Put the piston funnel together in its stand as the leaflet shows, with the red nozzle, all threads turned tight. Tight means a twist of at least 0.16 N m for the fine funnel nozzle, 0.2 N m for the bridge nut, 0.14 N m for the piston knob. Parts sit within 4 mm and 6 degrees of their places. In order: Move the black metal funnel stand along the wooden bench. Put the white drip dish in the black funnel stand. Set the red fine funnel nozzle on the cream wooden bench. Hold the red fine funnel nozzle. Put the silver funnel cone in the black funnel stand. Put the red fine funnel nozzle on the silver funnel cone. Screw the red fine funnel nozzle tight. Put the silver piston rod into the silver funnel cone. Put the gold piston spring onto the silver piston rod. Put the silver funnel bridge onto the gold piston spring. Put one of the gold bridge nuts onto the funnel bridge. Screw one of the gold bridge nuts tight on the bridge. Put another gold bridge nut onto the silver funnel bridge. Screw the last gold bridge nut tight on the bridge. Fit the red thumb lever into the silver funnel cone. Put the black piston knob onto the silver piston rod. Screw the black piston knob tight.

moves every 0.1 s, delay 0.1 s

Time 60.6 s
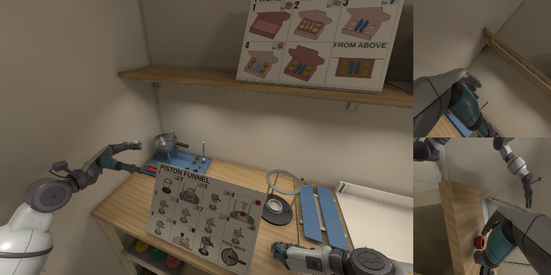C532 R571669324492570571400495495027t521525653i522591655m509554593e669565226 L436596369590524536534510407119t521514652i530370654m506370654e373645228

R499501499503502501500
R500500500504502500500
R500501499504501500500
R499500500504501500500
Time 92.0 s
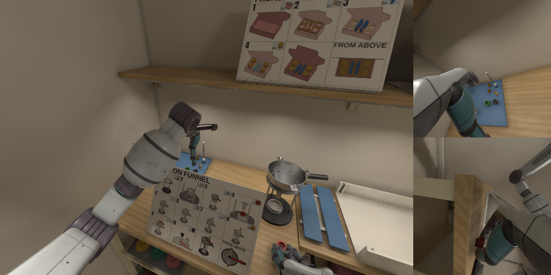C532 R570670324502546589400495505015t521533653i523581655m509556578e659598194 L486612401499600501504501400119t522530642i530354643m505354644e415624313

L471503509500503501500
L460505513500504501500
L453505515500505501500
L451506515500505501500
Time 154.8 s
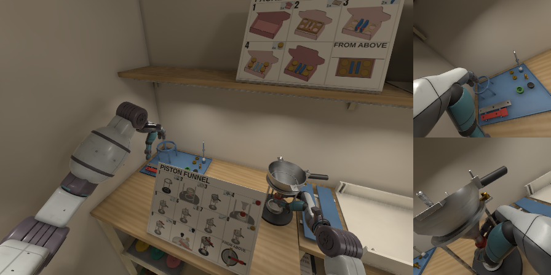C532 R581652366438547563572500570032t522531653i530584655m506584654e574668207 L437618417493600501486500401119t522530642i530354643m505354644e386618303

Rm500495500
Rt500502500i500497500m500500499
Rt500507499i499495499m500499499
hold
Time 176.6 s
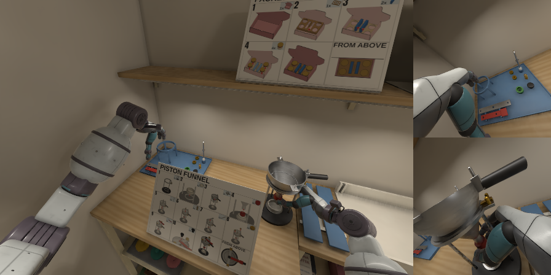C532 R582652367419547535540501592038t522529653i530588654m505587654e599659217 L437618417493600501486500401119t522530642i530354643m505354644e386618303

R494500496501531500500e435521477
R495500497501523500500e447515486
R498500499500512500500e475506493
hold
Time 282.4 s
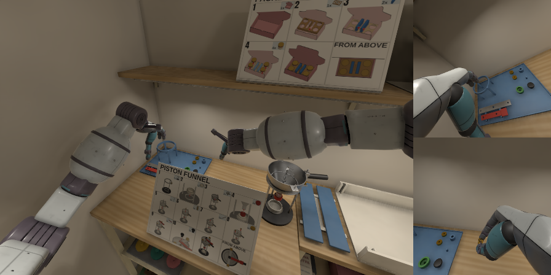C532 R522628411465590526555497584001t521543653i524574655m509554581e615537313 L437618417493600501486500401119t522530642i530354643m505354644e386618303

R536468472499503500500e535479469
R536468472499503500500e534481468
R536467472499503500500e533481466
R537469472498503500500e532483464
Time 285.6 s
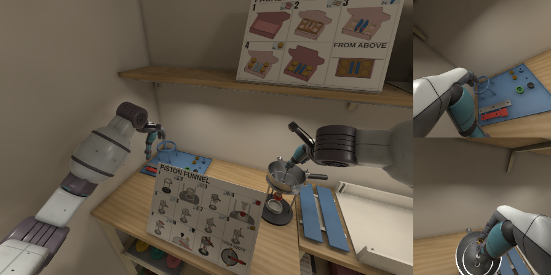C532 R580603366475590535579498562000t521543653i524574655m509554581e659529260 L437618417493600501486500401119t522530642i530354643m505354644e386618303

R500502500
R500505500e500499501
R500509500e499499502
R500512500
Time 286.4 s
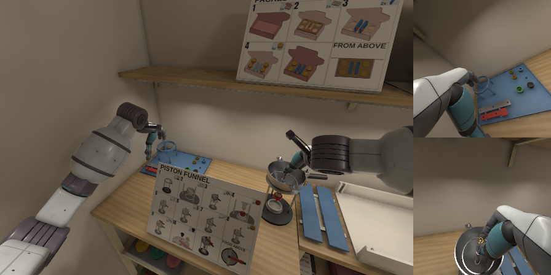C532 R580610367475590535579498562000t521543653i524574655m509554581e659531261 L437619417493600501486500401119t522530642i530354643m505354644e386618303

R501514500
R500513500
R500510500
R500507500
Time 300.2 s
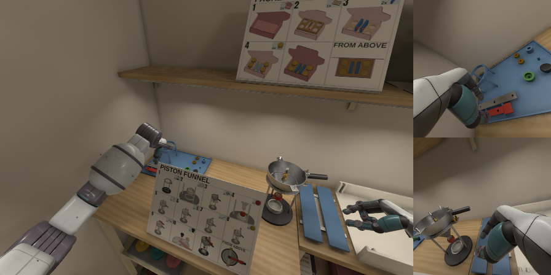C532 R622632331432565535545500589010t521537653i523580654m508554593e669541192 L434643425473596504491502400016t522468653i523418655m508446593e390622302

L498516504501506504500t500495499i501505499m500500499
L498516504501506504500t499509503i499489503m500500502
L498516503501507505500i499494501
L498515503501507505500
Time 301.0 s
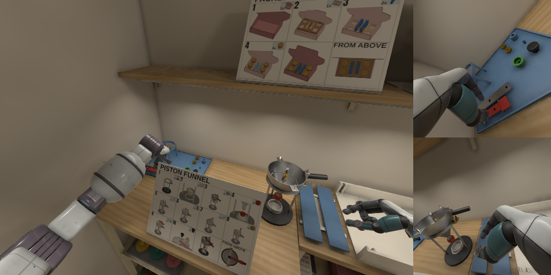C532 R622632331432565535545500589010t521537653i523580654m508554593e669541192 L432656428462592511473501404014t521466653i523418655m509445593e388624299

L500512506502506504500
L500509508503503502500
L501507508503501501500
L501505509503500501500
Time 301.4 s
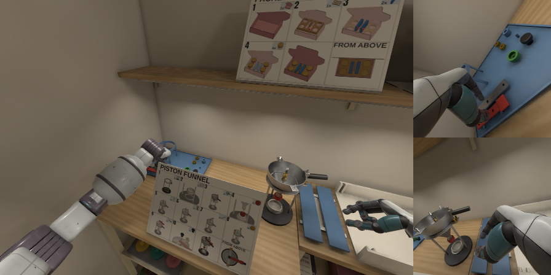C532 R622632331432565535545500589010t521537653i523580654m508554593e669541192 L432660431458589517466501406014t521466653i523418655m509445593e389624299

L501503509503500501500
L501501508503500501500
L501501506
L501501504
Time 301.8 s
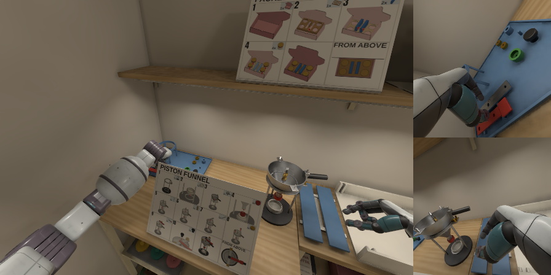C532 R622632331432565535545500589010t521537653i523580654m508554593e669541192 L432661435457588520466504406014t521466653i523418655m509445593e391625300

L501501502501500500500
hold
hold
hold
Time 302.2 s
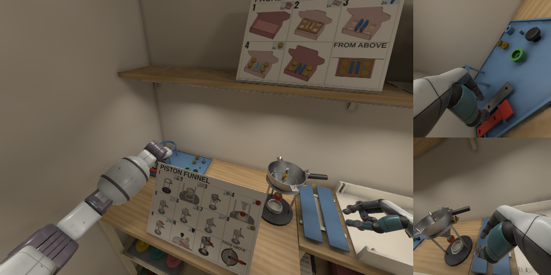C532 R622632331432565535545500589010t521537653i523580654m508554593e669541192 L432662436457588521466506406014t521466653i523418655m509445593e391625300

L500501501
L500503502
L501505502500501500500e500498502
L501506503e500498502
L500506503
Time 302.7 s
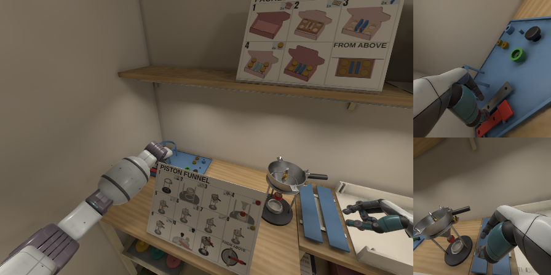C532 R622632331432565535545500589010t521537653i523580654m508554593e669541192 L432663437457588521465506406014t521466653i523418655m509445593e392625301

L501505502
L501504502
L500503502
L500504501
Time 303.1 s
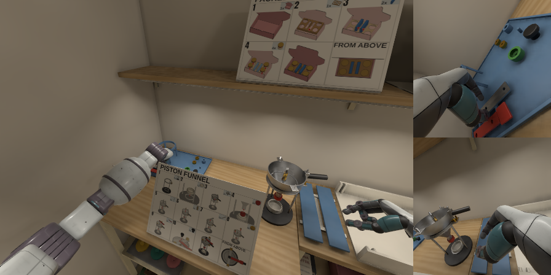C532 R622632331432565535545500589010t521537653i523580654m508554593e669541192 L433665438457588522465506407014t521466653i523418655m509445593e392625301

L500505500
L500506500
L499506501
L499506501
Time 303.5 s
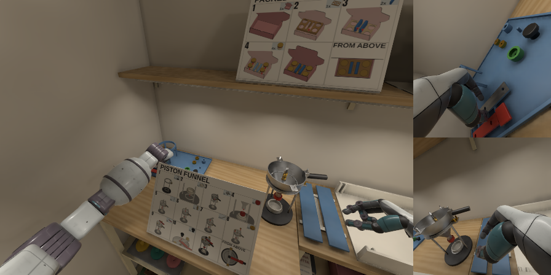C532 R622633331432565535545500589010t521537653i523580654m508554593e669541193 L433666438457587522465506407014t520466653i523418655m509445593e393625302

L499507501t503500500
Lt504500500
hold
Lt505500501
Lt506500501
hold
L498505501t507500501
hold
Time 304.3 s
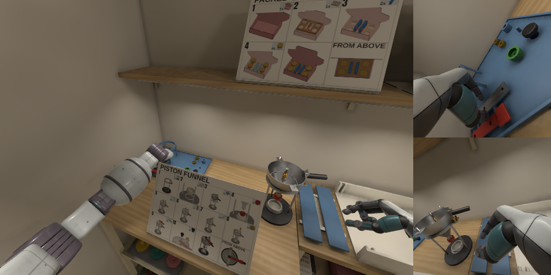C532 R622633331432565535545500589010t521537653i523580654m508554593e669541193 L433666439456587521465505407015t519466653i523418655m509445593e393625302

L498504500t507500501
L498504499
L498505498t507500501
L499506498
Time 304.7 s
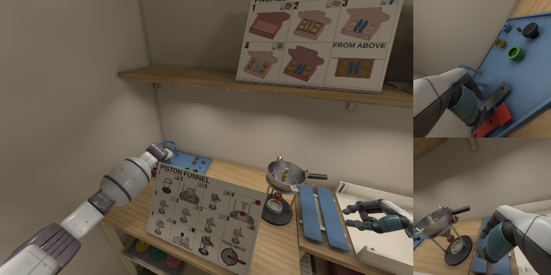C532 R622633331432565535545500589010t521537653i523580654m508554593e669541193 L432666438456587521465505407013t521465653i523418655m509445593e393625302

Lt505501500
L499502501t500500499
L500503500t499500499
Lt498499500
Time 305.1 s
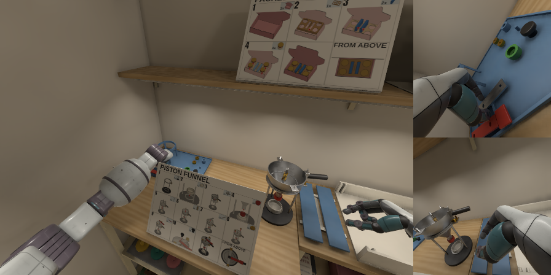C532 R622632331432565535545500589010t521537653i523580654m508554593e669541192 L432667437457588521465505407015t525467654i523418655m509445593e392625301

Lt498499500
Lt498499500
Lt498498500i500503500
Lt498495500i500506500
Lt499495500i501506500
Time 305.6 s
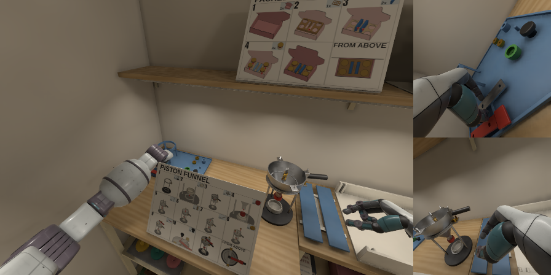C532 R622632331432565535545500589010t521537653i523580654m508554593e669541192 L433667437457588522465506407014t522466653i523418655m509445593e392626300

Lt500498500
Lt501496499i501504499m500500499
Lt501494498i501507498m500501496
Li500506498
Lt500496499i500504499m500500496
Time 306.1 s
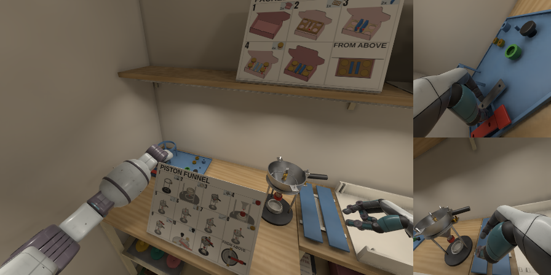C532 R622632331432565535545500589010t521537653i523580654m508554593e669541192 L432667437457587522465506407010t522464653i524422655m509445592e392626300

Li500503499m500500496
hold
hold
L500499500
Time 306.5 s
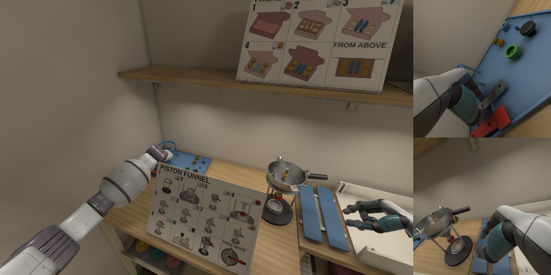C532 R622632331432565535545500589010t521537653i523580654m508554593e669541192 L432667437457588522465506407010t521464653i523422655m509446586e392626300

L500496500
L501492500
L502488499
L506486496
L508487495
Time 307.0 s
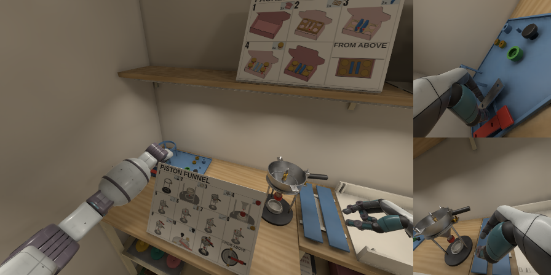C532 R622632331432565535545500589010t521537653i523580654m508554593e669541192 L433664437457588522465506407010t521464653i523422655m509446586e392625301

L508490495
L505493497
Lt501496499i501504499m500500499
L501499500t501495499i501505499
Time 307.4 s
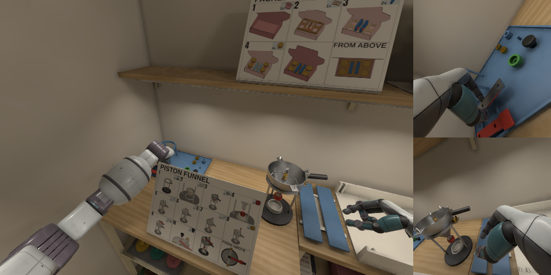C532 R622632331432565535545500589010t521537653i523580654m508554593e669541192 L435660435457587522465506407010t521464653i523422655m509446586e392625301

Lt501494499i501506499m500499498
Lt501493499m500499497
R500500500 L500499500
L501491499499502499500m500500498
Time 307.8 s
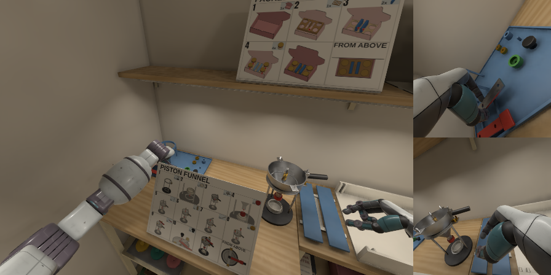C532 R622632331432565535545500589010t521537653i523580654m508554593e669541192 L436660435457588522465506407010t522464653i524422655m509445584e392625301

L501481498497504498500i501507498m500500498
L502464496495506497500
L505454494492509496500
L513449490492511495500
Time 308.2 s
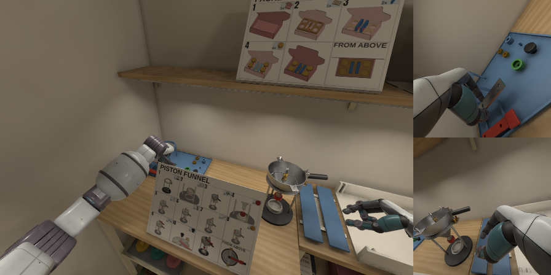C532 R622632331432565535545500589010t521537653i523580654m508554593e669541192 L436653434460589521460503408010t522464654i524422655m509445581e390621302

L522453485493512495500
L535465479498511496500e496491504
L543475476502510497500
L547484473504509498500
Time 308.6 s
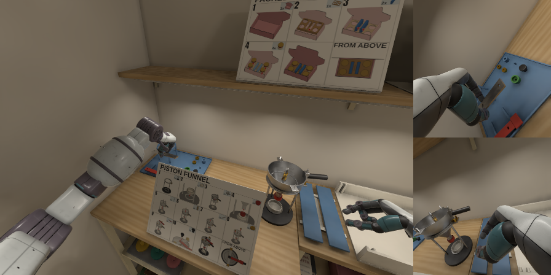C532 R622633331432565535545500589010t521537653i523580654m508554593e669541192 L445634429468593520446500416010t522464654i524422655m509445581e387615306

L548487473505509498500
L549489473505509498500
L550489473505509498500
L550489473505508498500
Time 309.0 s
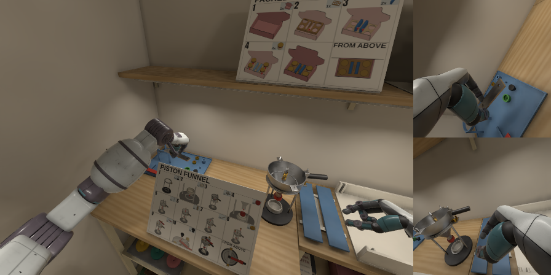C532 R622633331432565535545500589010t521537653i523580654m508554593e669541192 L465628418473591531436507424010t522464654i524422655m509445581e388618304

L549490473504508498500
L548490474504508498500
L548490474505509498500
L549490473505509498500
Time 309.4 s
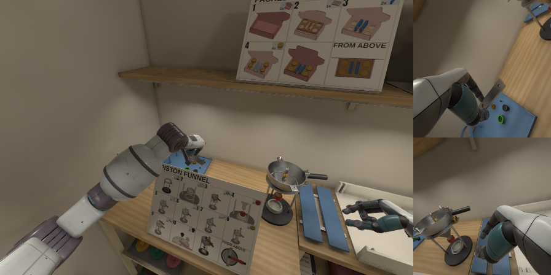C532 R622633331432565535545500589010t521537653i523580654m508554593e669541192 L485624407480590540428514432010t522464654i524422655m509445581e394622305

L549489473505509498500
L549489474505508498500
L548490474505508498500
L548490474505509498500
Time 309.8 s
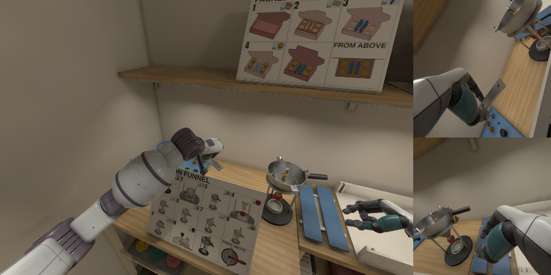C532 R622633331432565535545500589010t521537653i523580654m508554593e669541192 L505619397487587548421520443010t522464654i524422655m509445581e402626306

L548489474505509498500
L549488474505510499500e523502509
L549487476505511499500
L548487477504514500500
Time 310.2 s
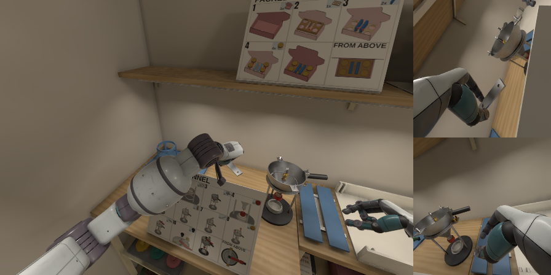C532 R622633331432565535545500589010t521537653i523580654m508554593e669541192 L525615386495583556415526455010t522464654i524422655m509445581e412629308

L549487476503515500500
L548486477503516500500
L549487477503516500500
L548485479504516500500
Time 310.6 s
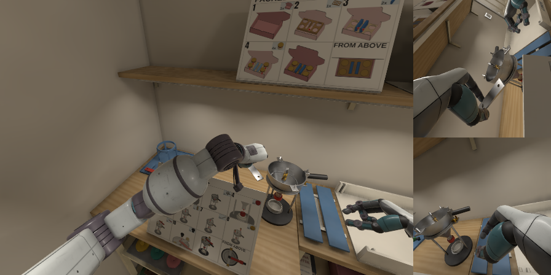C532 R622632331432565535545500589010t521537653i523580654m508554593e669541192 L546609376506580560407527474010t522464654i524422655m509445581e421627313

L548487480503517501500
L546488484501516503500
L544490489498513506500
L538495497494509510500
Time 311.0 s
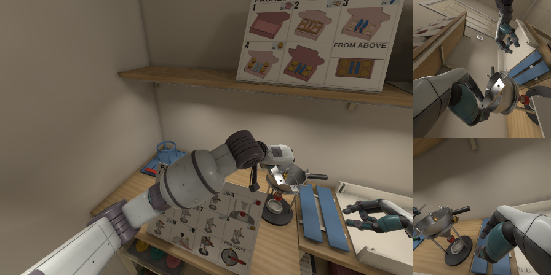C532 R622632331432565535545500589010t521537653i523580654m508554593e669541192 L566604368518578561403525497010t522464654i524422655m509445581e433621320

L531498503492506513500
L521500505493503512500
L513499505495502508500
hold
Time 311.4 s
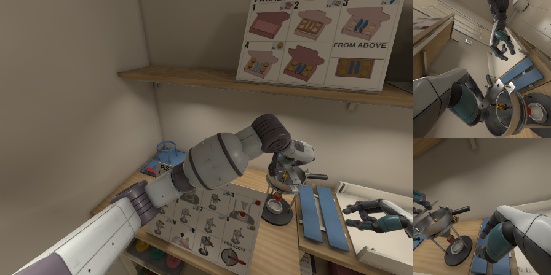C532 R621633331432565535545500589010t521537653i523580654m508554593e669541192 L579603368510585552401509504010t522464654i524422655m509445581e448609328

hold
L499500500500500500500t501495499i500504499m500500501
L500500500t501496499i500503499m500500502
Lm500500503
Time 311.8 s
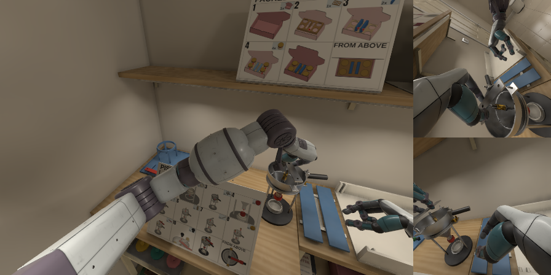C532 R622632331432565535545500589010t521537653i523580654m508554593e669541192 L580603368508586550400506505010t522464654i524422655m509445581e451607329

L500502499
L499504498501500500500m500500502
L499505497502500500500
L499504497
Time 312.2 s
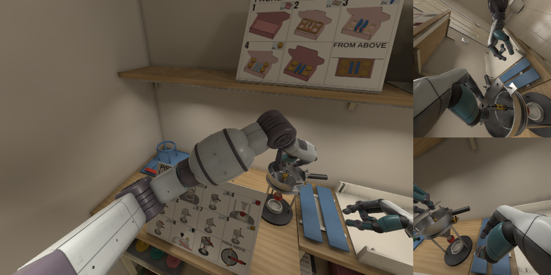C532 R622633331432565535545500589010t521537653i523580654m508554593e669541192 L580604368508586551400506505011t523464653i523421655m509445584e450608329

hold
L500501499501500500500
hold
hold
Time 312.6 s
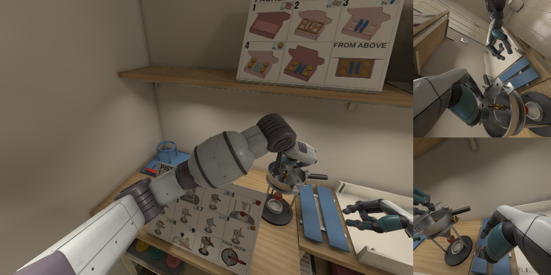C532 R622632331432565535545500589010t521537653i523580654m508554593e669541192 L580605367508585552400506505011t523464653i523421655m509445584e449609329

L500500500
L500501500
L500502500501501500500
L500503500
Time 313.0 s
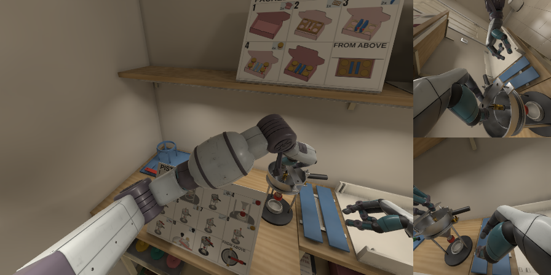C532 R622632331432565535545500589010t521537653i523580654m508554593e669541192 L580605367508585553400506505011t523464653i523421655m509445584e449609329

L500504500501501500500
L500504500501501500500
L500503500501501500500
L500502500501501500500t500496499i501505499
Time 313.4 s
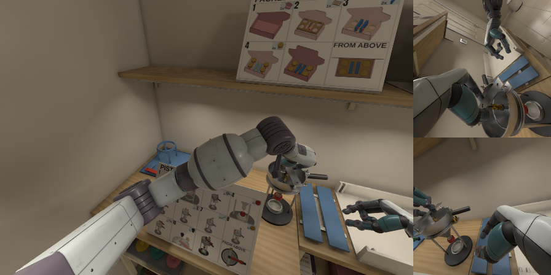C532 R622632331432565535545500589010t521537653i523580654m508554593e669541192 L580607367508584554400506507011t523464653i523421655m509445584e449610328

Lt500495499i501506499
Lt500494499m500500499
Lt500493498i501507498m500500498
Lm500500497
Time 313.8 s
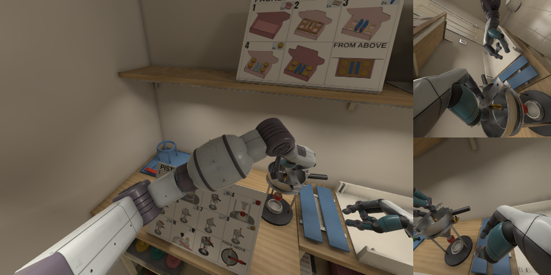C532 R622632331432565535545500589010t521537653i523580654m508554593e669541192 L580607367509583554400505508010t523464653i524422655m509445584e448610328

hold
hold
L499501499499500500500
hold
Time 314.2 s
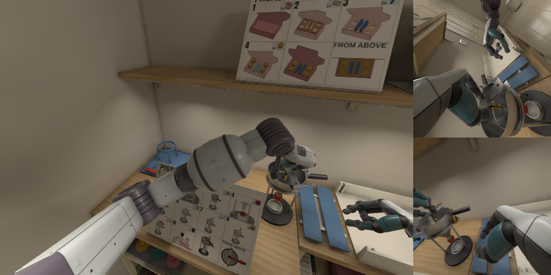C532 R622632331432565535545500589010t521537653i523580654m508554593e669541192 L580607367509583554400505508010t522464653i524422655m509445582e448610328

L499502500
L500502500
L500502500500499500500
hold
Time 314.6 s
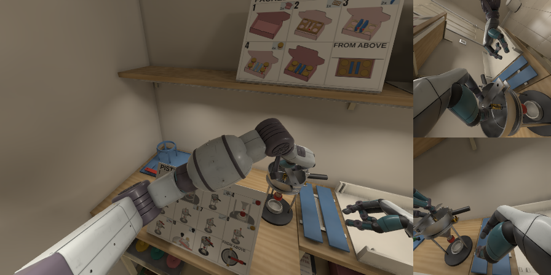C532 R622632331432565535545500589010t521537653i523580654m508554593e669541192 L580608367509584554400506508010t522464653i524422655m509445582e448610328

L501500499500501500500
L501501499
L500501500500501500500
hold
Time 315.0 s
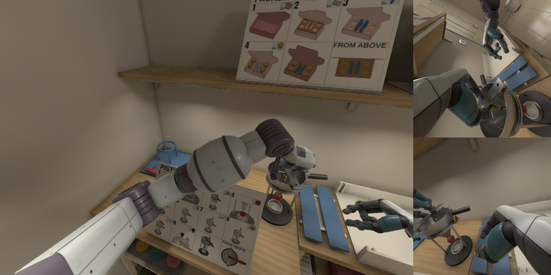C532 R622632331432565535545500589010t521537653i523580654m508554593e669541192 L580608367509584554400506508010t522464653i524422655m509445582e448610328

L500501501
hold
L499502500500499500500
L499502499
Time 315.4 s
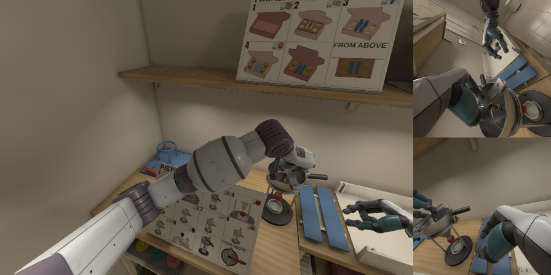C532 R622632331432565535545500589010t521537653i523580654m508554593e669541192 L580609367509584554401506508010t522464653i524422655m509445582e448611328

L500502499
L500501500
hold
hold
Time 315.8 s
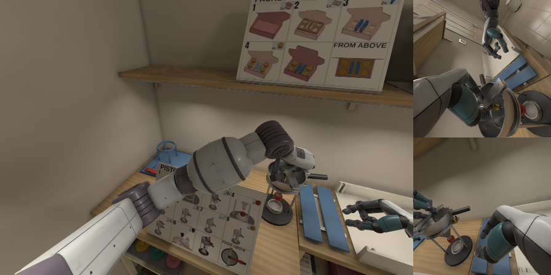C532 R622632331432565535545500589010t521537653i523580654m508554593e669541192 L580610367509584554400506508010t522464653i524422655m509445582e448611327

L500501500
L500502500
L500504500499499500500
L500504500
